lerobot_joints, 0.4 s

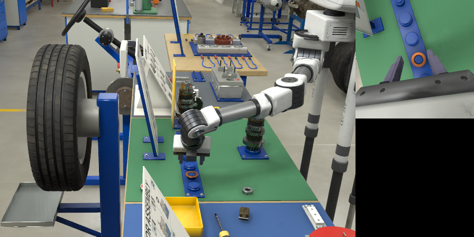R joints -67 87 95 46 57 101 117, 717 352 72, -8 -57 -82, -99 13 0, 54. Torso joints 685. Base. Camera 883 1626 748, -8 -92 -38, -100 8 4
{"j1.pos": -67.1, "j2.pos": 87.1, "j3.pos": 95.5, "j4.pos": 45.8, "j5.pos": 57.3, "j6.pos": 101.0, "j7.pos": 117.1, "grip.pos": 49, "t1.pos": 685.3, "forward.pos": 0.0, "left.pos": 0.0, "turn_left.pos": 0.0}

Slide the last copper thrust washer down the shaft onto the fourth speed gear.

{"j1.pos": -67.4, "j2.pos": 85.1, "j3.pos": 96.2, "j4.pos": 46.0, "j5.pos": 58.5, "j6.pos": 99.3, "j7.pos": 118.0, "grip.pos": 49, "t1.pos": 685.3, "forward.pos": 0.0, "left.pos": 0.0, "turn_left.pos": 0.0}
